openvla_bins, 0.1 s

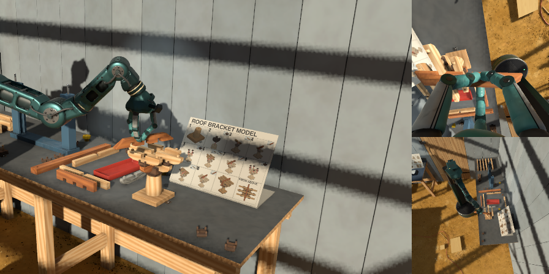R -223 1 1340, -7 95 30, -95 2 -30, 12, tips 0 -8 149, 6 4 152, -24 14 153. Base. Camera 696, 7 -96 -29

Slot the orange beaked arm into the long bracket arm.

132 122 144 130 122 127 0 128 128 128 128 128 128 128 128 128 128 128 128
